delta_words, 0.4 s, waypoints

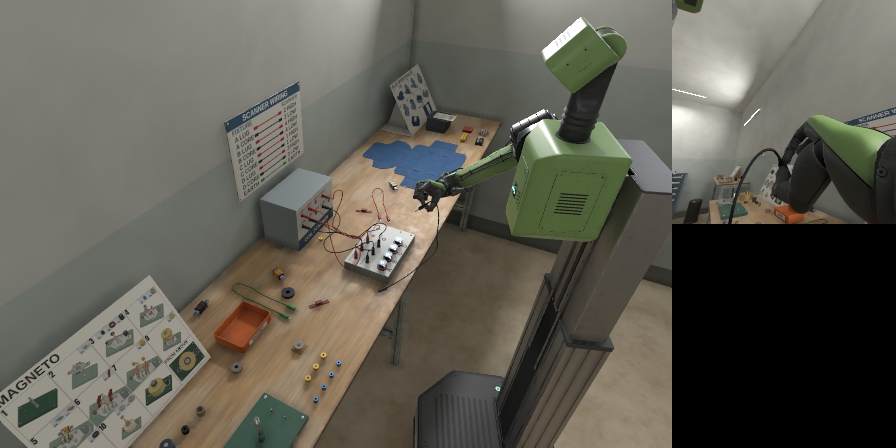R 269 800 1134, -44 34 -83, -59 -81 -2, 2, tips 19 34 106, 19 57 108, 7 46 62, -10 44 56. Base. Camera 1059, -1 61 79, 100 1 0

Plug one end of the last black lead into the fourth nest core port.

R left 59 up 67 near 50 tipnear 7 cw 1 close 2t502518489i503485490m500500500r500500499 B500500500
